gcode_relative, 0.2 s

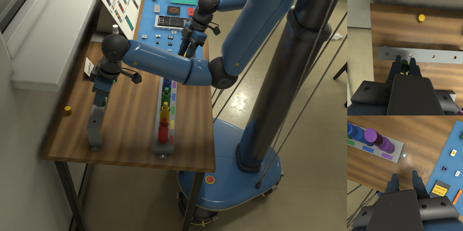R 272 -73 115, 29 18 -94, 51 -86 -1, 34. L 545 240 148, 29 -3 -96, -12 -99 0, 21. Base. Camera 336 959 891, -3 -67 -74, -100 -4 8

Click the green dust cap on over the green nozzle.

T1 G91 G1 X-17.9 Y-28.1 Z-25.5 A-0.4 B-0.1 C0.0 S34.4
T2 G91 G1 X-40.6 Y-18.5 Z8.6 A0.2 B1.0 C-1.7 S0.0
